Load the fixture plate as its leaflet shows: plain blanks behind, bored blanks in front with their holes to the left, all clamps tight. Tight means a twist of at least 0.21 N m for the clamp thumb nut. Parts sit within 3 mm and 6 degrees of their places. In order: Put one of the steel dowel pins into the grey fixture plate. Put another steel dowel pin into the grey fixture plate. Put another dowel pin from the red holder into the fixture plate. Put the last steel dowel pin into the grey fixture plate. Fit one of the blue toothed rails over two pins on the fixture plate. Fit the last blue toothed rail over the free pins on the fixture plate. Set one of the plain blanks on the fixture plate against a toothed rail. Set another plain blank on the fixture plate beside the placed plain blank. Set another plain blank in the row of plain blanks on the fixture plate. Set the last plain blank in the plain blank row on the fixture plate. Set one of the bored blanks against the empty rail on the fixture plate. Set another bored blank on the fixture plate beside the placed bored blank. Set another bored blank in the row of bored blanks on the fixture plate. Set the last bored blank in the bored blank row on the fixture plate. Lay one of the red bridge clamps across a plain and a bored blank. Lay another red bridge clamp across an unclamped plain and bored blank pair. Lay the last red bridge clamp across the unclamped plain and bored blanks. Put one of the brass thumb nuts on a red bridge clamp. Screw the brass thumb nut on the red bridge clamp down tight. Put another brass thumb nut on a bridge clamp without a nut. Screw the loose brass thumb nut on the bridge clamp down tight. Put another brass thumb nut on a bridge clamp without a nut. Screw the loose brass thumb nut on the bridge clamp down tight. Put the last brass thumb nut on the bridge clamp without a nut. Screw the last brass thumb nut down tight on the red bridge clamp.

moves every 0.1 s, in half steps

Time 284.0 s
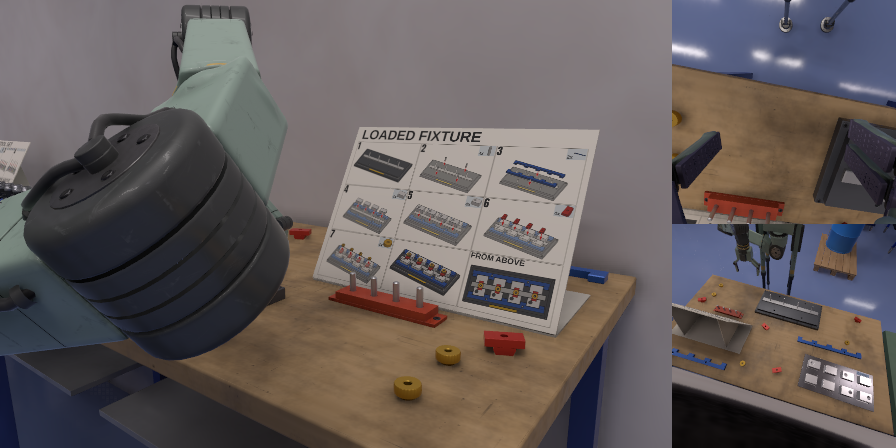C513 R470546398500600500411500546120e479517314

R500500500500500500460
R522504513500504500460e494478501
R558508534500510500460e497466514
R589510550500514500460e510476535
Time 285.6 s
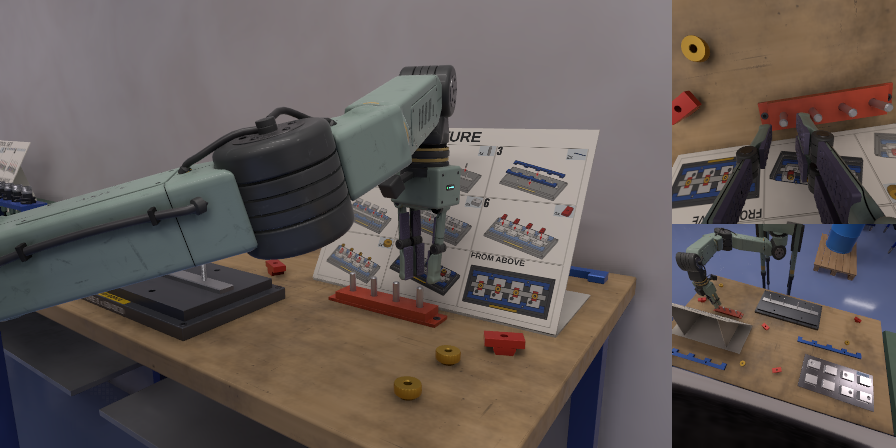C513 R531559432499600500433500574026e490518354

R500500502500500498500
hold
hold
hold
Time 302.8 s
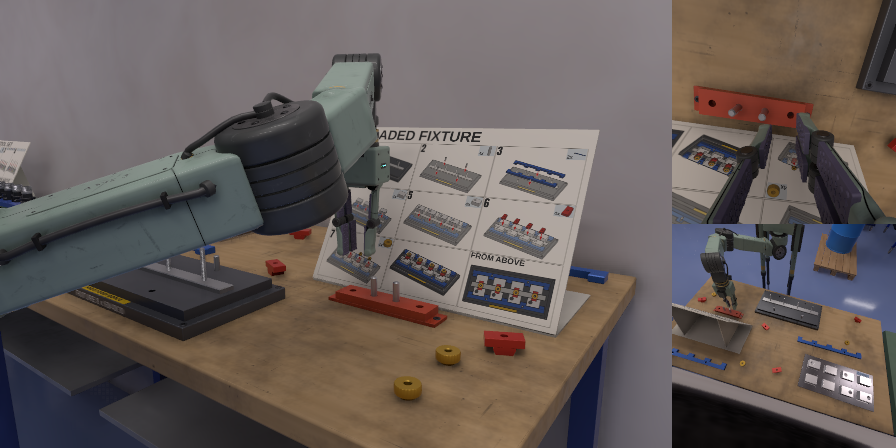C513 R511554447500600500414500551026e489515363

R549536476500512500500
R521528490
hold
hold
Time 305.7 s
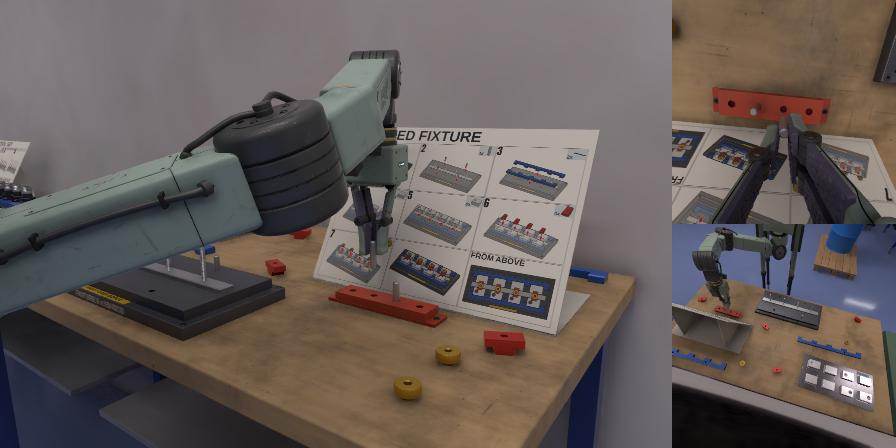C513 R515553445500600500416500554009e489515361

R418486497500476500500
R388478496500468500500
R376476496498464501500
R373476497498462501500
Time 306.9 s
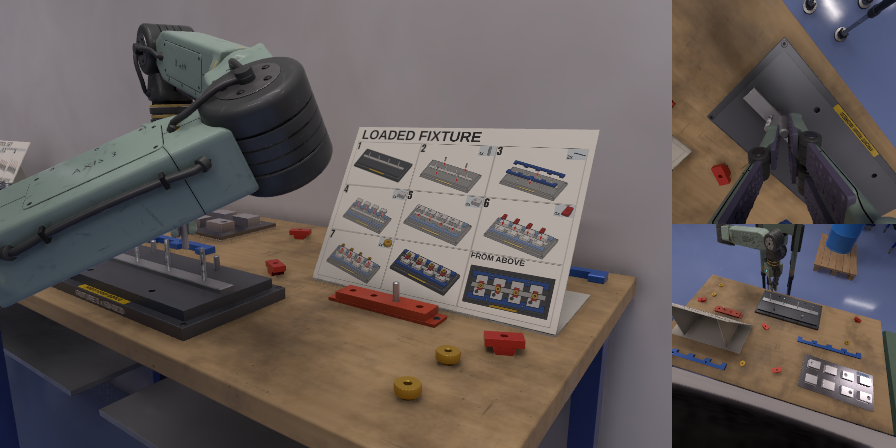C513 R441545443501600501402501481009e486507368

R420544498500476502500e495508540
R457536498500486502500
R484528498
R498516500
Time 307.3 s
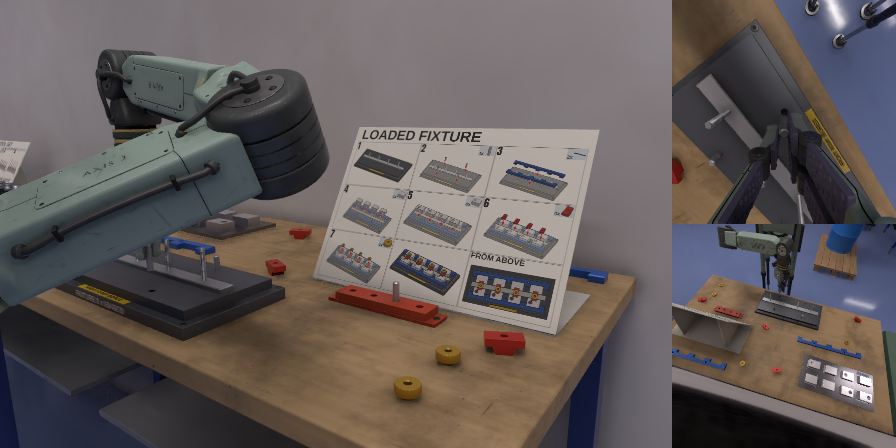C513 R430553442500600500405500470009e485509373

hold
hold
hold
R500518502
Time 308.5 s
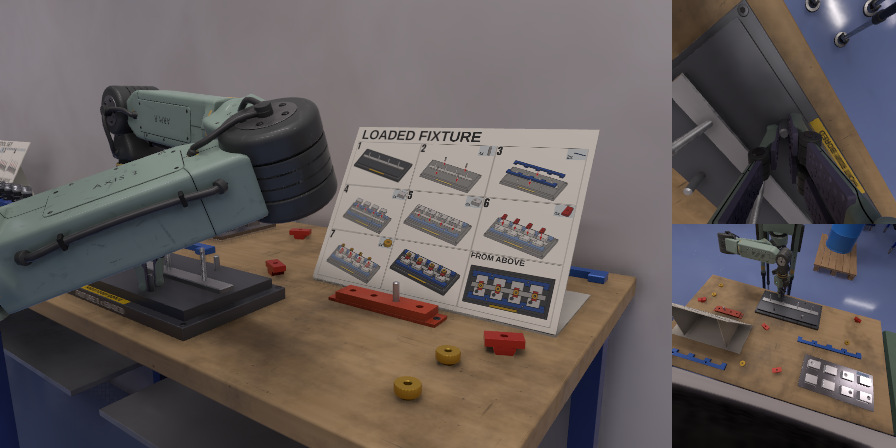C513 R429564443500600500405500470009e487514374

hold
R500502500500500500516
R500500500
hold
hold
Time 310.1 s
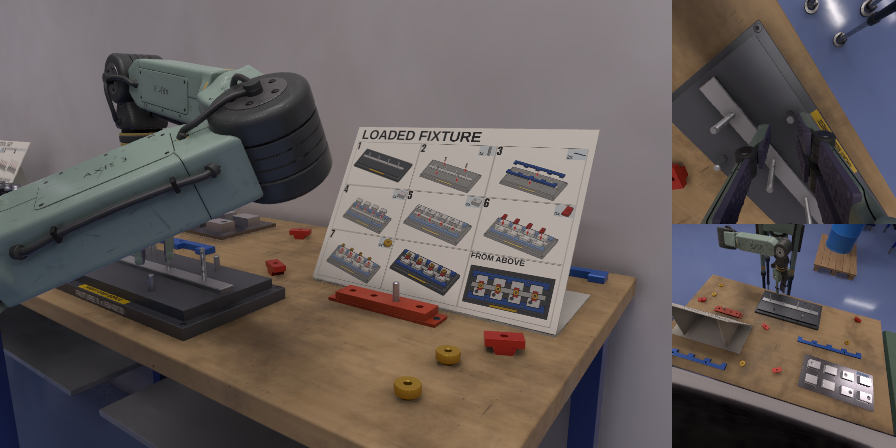C513 R433551443500600501403500474029e486509371

R602468495498532500497
R618490495498538500500
R627502495500540500500e507508444
R627506495500540498500
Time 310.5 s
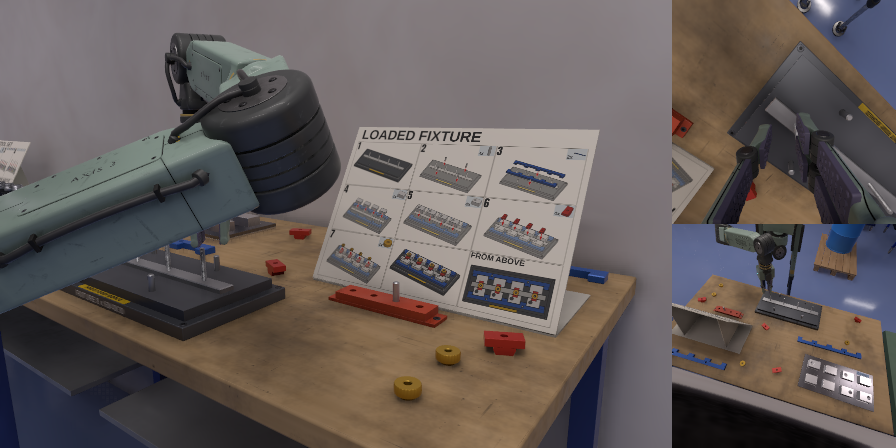C513 R454547442499600500400499497026e488509360

R627508495500540498500
R627512495500542498500
R628514495500542498500
R628516495499540498500
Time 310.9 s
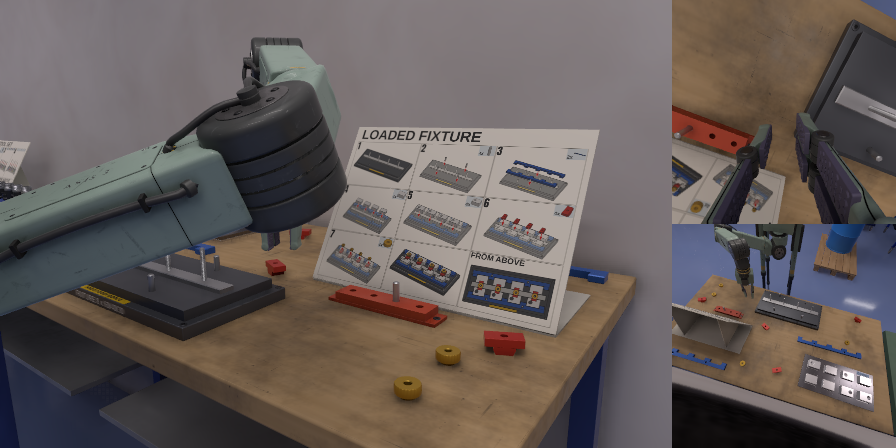C513 R484549440499600500405499530026e488512353

R627516495500540498500
R628514495500542498500
R623514494500540498500
R616518494500536498500
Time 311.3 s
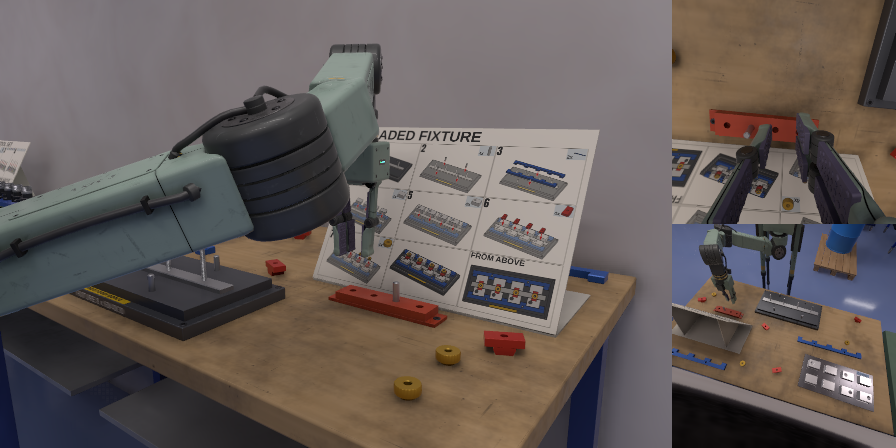C513 R511552439499600500418499557026e489514354

R585532497500526498500
R549542499501516496500
R524532502499508496500
hold
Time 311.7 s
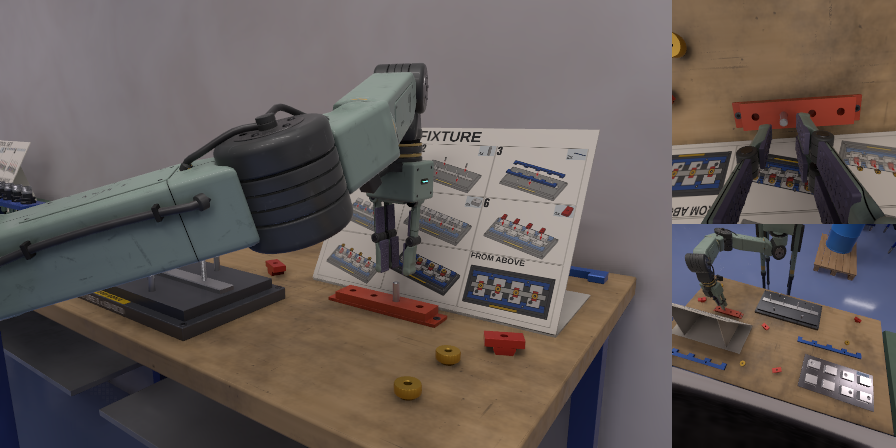C513 R523559438500600500426500568026e490517357

R500502502
hold
hold
hold
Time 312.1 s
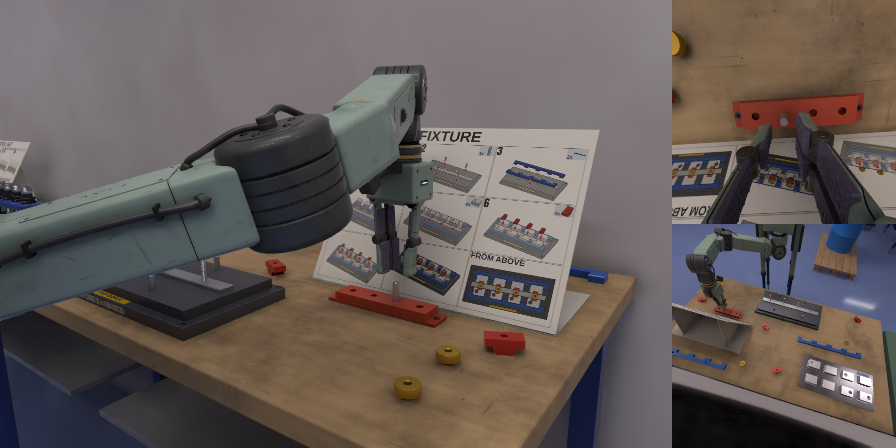C513 R523559438500600500426501568026e490517357

R500522500
R502542500502500500500
R502542500
R500526500500500500488
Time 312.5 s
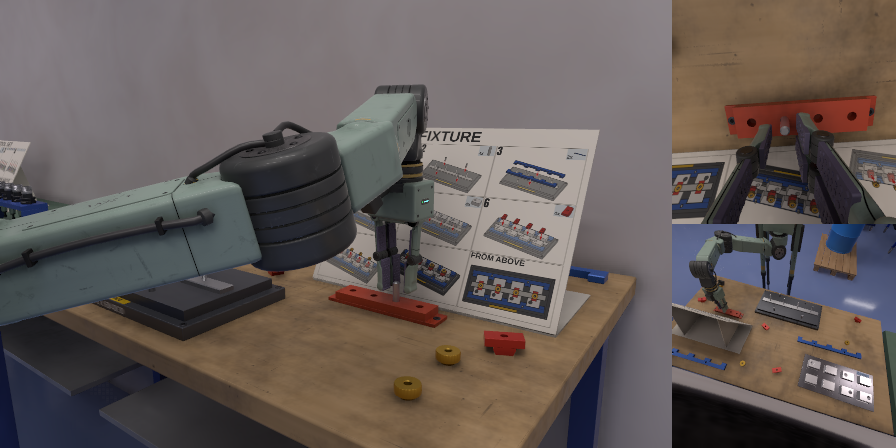C513 R524565438500600500426500568026e491520356

R500514502
R500506500
R500504500
hold
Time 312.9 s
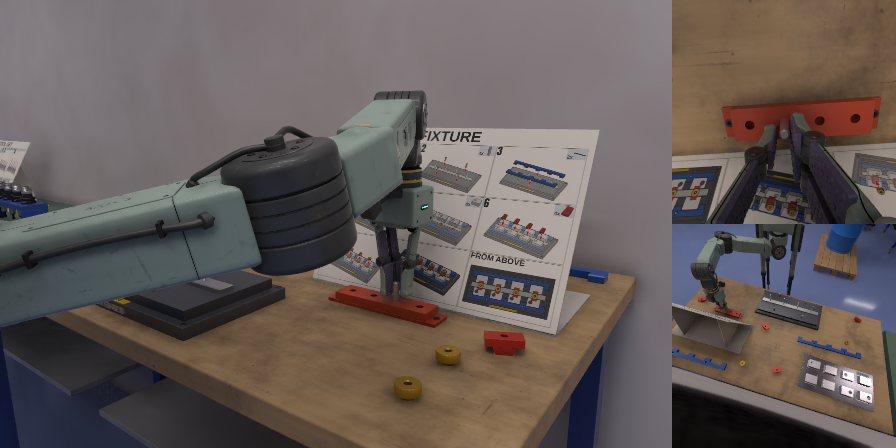C513 R524567438500600500426500568014e491521355

hold
R500500500500500500486
hold
hold
hold
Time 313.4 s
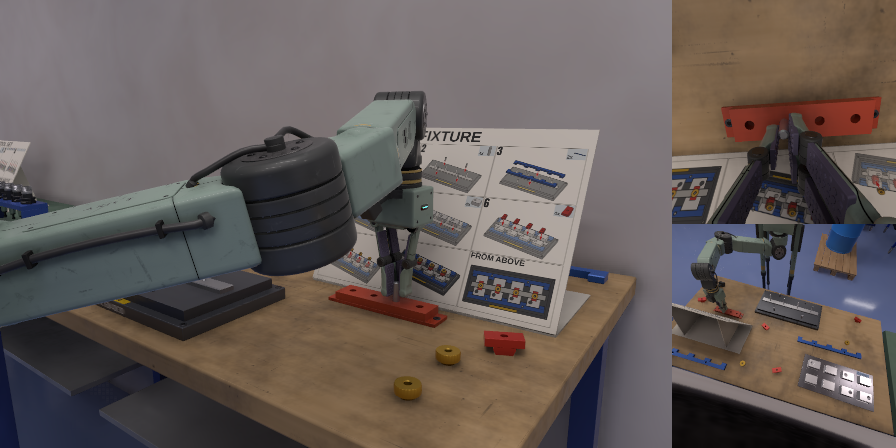C513 R524567438500600500426500568009e491521355

hold
hold
R500498500
R500490500
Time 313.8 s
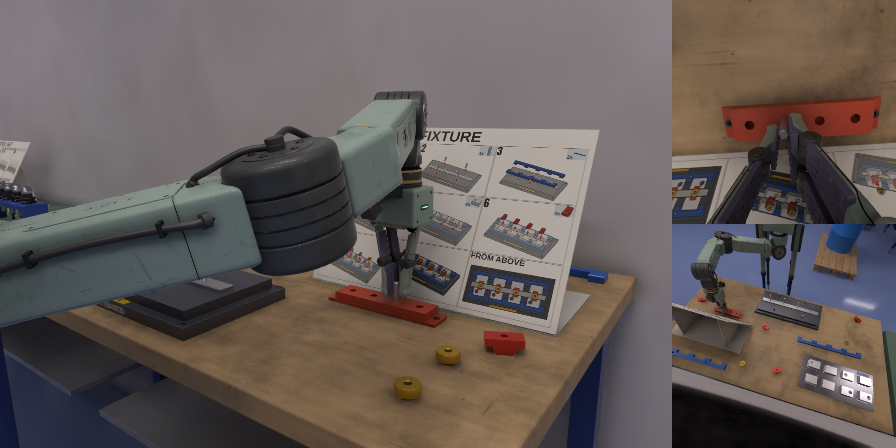C513 R524567438500600500426500568009e491521355

R500478500
R500458500
R500444500
R498444500
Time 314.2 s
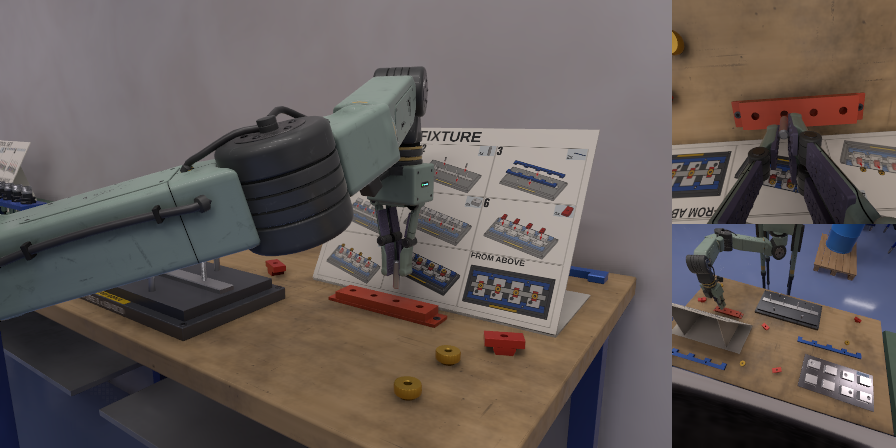C513 R524558438500600500426500568009e490518357

R500456500
R500476500
hold
hold
hold
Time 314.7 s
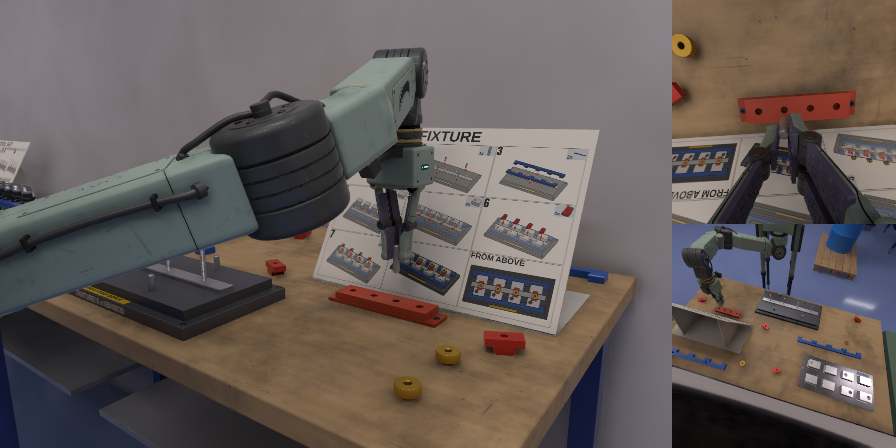C513 R524553438500600500426500568009e489515358

R465494510500490500500
R426490520500478500500
R398486525500470500500e495484495
R389484525500468502500
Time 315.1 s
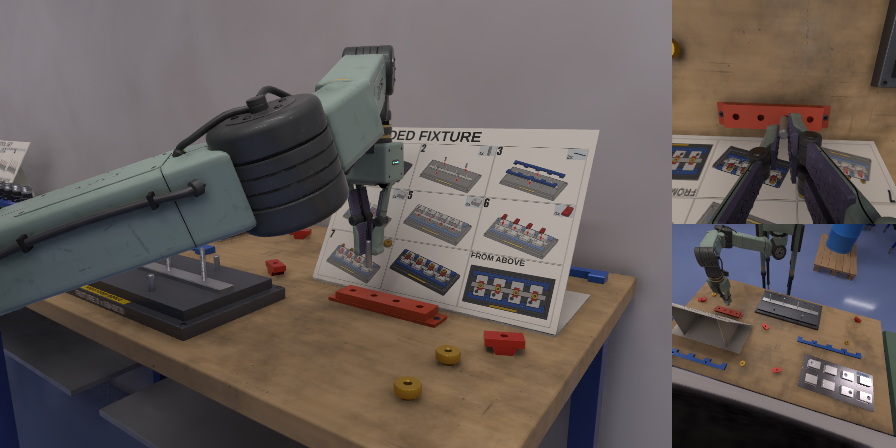C513 R513552441501600500420501560009e489513357

R381484528500466502500
R378484529500466502500
R380484530500466502500
R382484530500466502500
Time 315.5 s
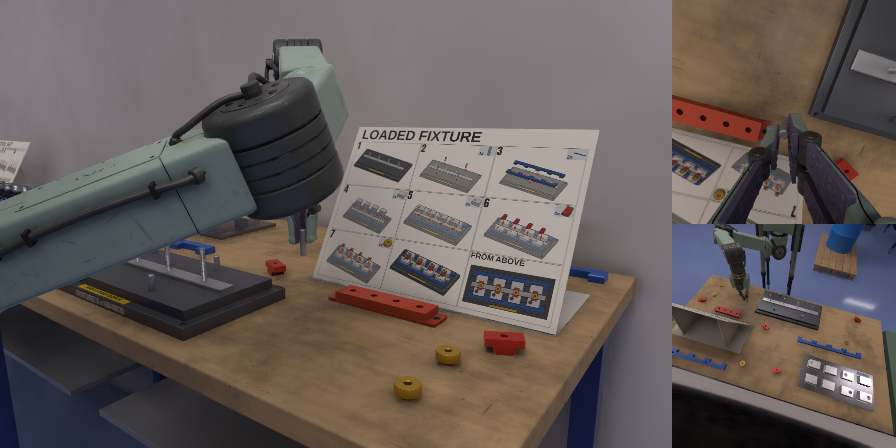C513 R485548448501600500406501535009e488510361

R382484530500466502500
R380484530500466502500
R383484528500466502500
R383484528500466502500e480480559
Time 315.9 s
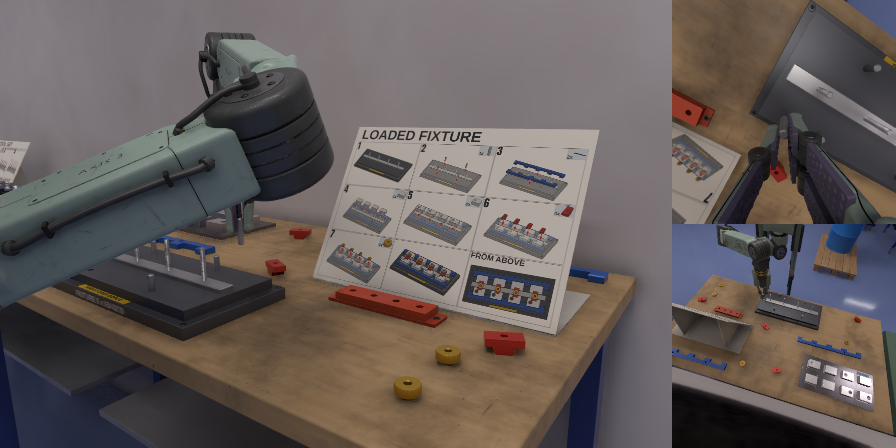C513 R460545454500600500401500511009e486508371

R380484530500466500500
R382486530500466500500
R380490530500464502500
R383498528501466502500
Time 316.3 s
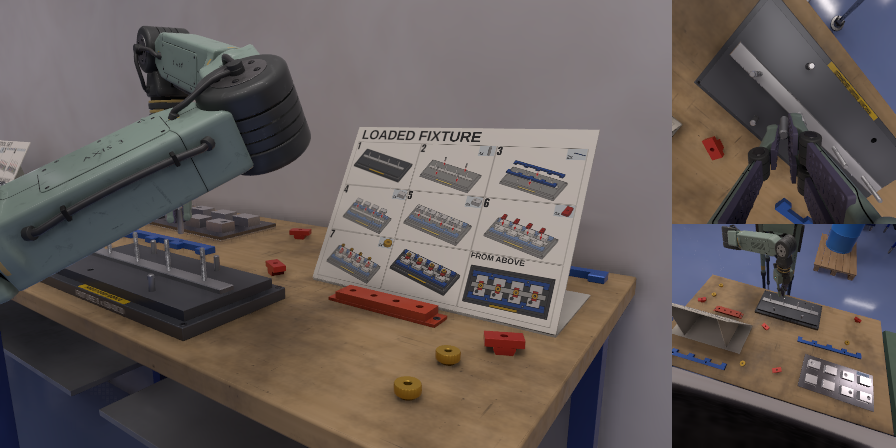C513 R434542461501600499401501485009e480504386

R383510528501468502500e462494573
R382522530500466502500
R386530529500466500500
R389532527502468500500
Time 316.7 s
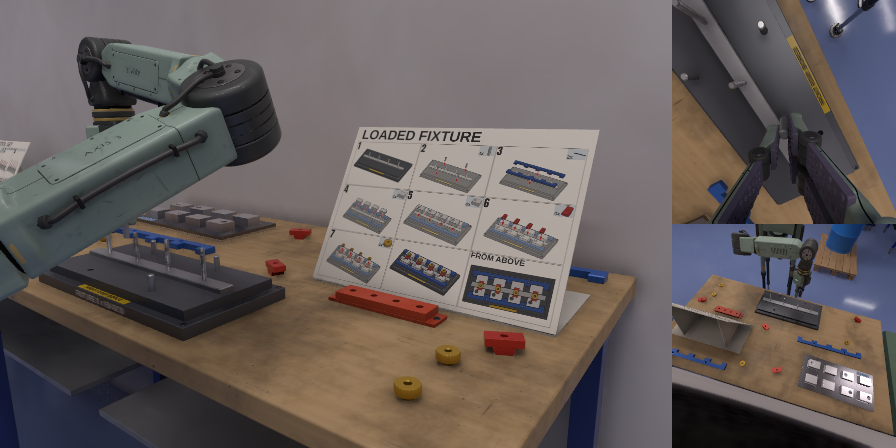C513 R410546467500600499408500461009e470504403

R402528522502472500500
R422524519500478502500
R460522511500488502500
R486522505
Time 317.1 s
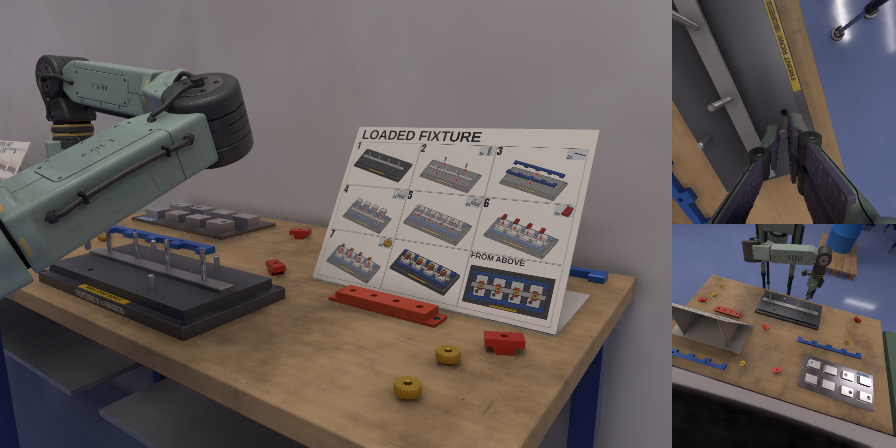C513 R393551471500600499415500447009e462506415

R500514500
hold
hold
hold
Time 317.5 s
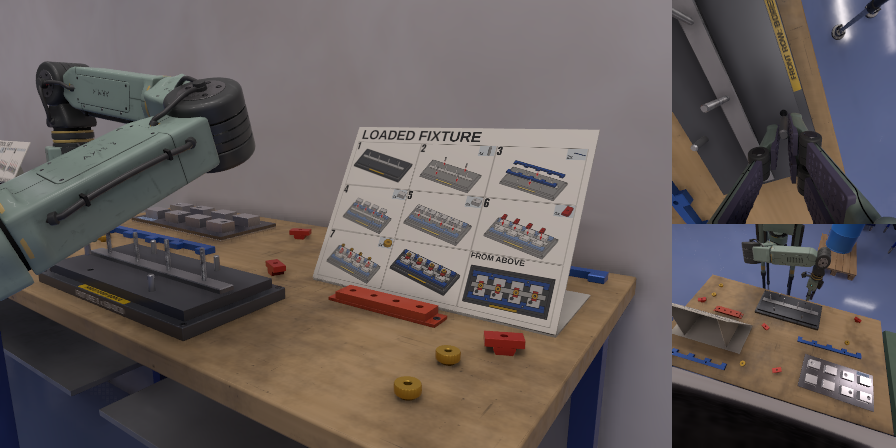C513 R393553471500600500416500446009e463507415

R502520500
R502538500
R501540502e506510499
R500528500e504504499
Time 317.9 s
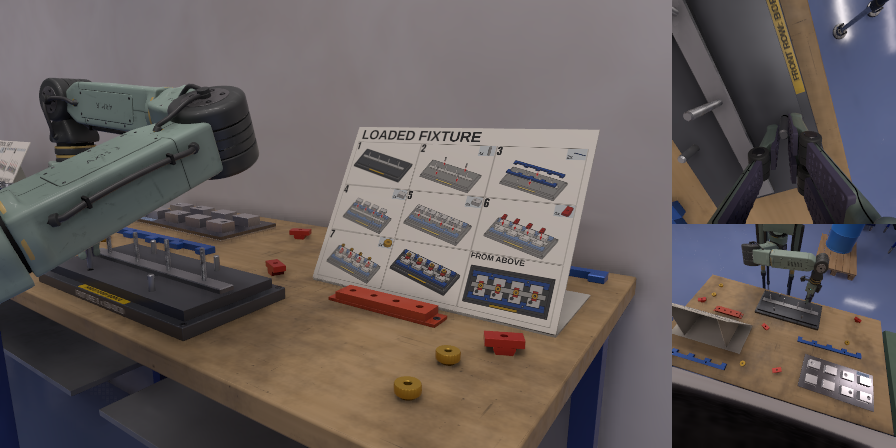C513 R393559471500600499416500446009e463509415

R500520500
R500520500
R500516500
R500512500
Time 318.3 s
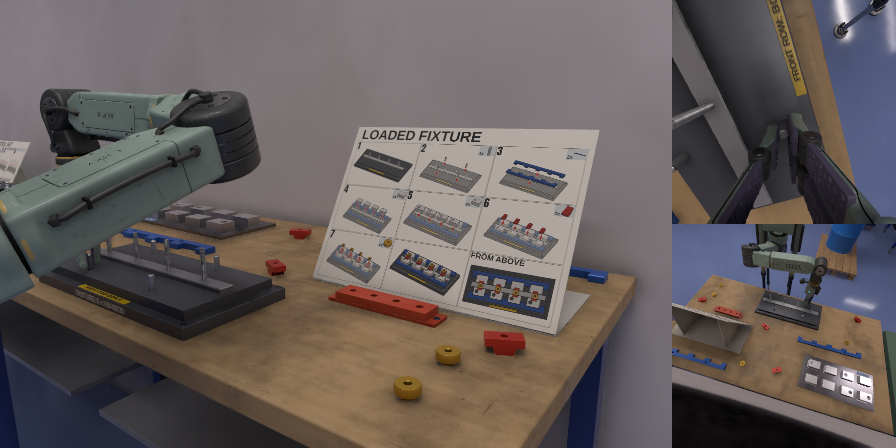C513 R393564471500600500416500446009e464511416

R500506500502500500500
hold
hold
R500502500500500500516
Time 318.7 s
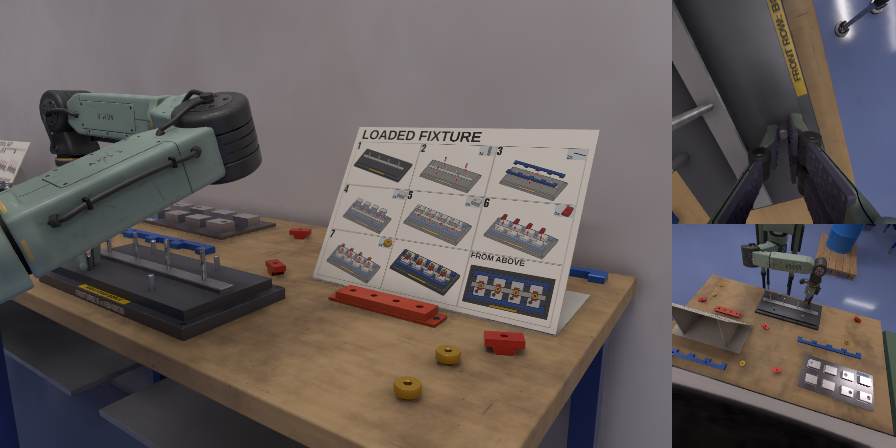C513 R393564471500600500416500446009e464511415

hold
R500500500
hold
hold
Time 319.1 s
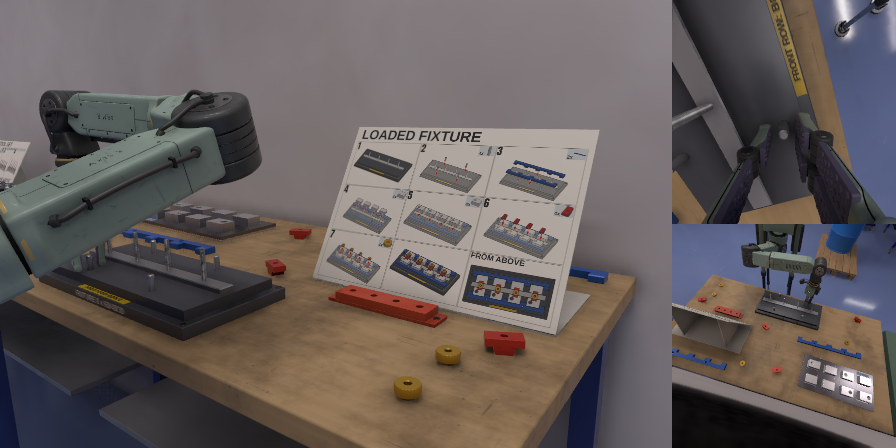C513 R393564471500600501416500446025e464511415

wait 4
R500496500
R502486500
R504454501500504500500
R510426500500510500524
